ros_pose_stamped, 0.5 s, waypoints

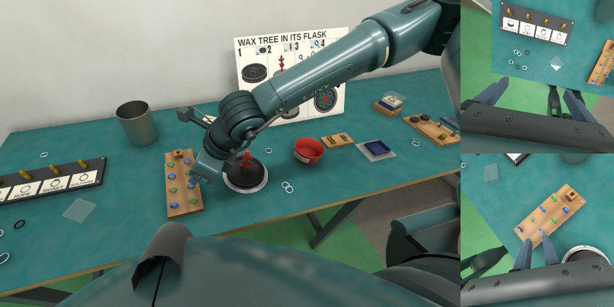R 384 -12 109, 21 42 -88, 87 -49 -3, 22. L 388 378 288, 0 0 -100, 0 -100 0, 110. Base. Head -15 48. Camera 105 -20 483, 64 -17 -75, -25 -97 0
right_pose: {position: {x: 0.3843, y: -0.0116, z: 0.1091}, orientation: {x: -0.838, y: -0.488, z: -0.203, w: 0.135}}
right_gripper: {position: 0.0223}
left_pose: {position: {x: 0.3878, y: 0.3783, z: 0.2885}, orientation: {x: -1.000, y: -0.001, z: 0.000, w: 0.000}}
left_gripper: {position: 0.1100}
base: {forward: 0.0000, left: 0.0000, turn_left: 0.000}
head: {pan: -0.257, tilt: 0.844}

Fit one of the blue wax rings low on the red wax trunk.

right_pose: {position: {x: 0.3604, y: 0.0519, z: 0.0755}, orientation: {x: -0.684, y: -0.680, z: -0.183, w: 0.189}}
left_pose: {position: {x: 0.3879, y: 0.3784, z: 0.2888}, orientation: {x: -1.000, y: -0.001, z: 0.000, w: 0.000}}
base: {forward: -0.0001, left: 0.0000, turn_left: 0.000}
